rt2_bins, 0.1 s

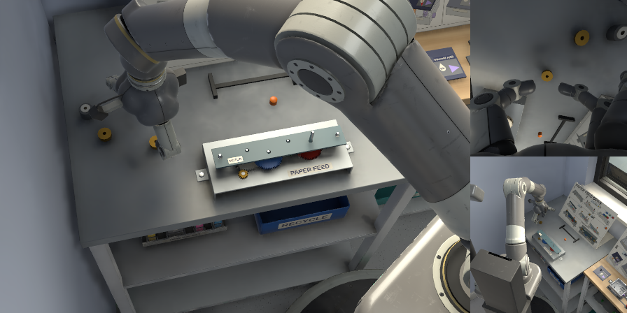R 633 113 50, 4 -2 -100, 96 -29 4, 39, tips 0 -35 160, 30 124 157, 0 27 160, -30 124 157. Base. Camera 144 446 1004, 32 -37 -87, -71 -70 4

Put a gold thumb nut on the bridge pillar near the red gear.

0 128 128 124 128 128 128 190 128 130 126 128 128 128 128 128 128 128 128 128 128 128 128
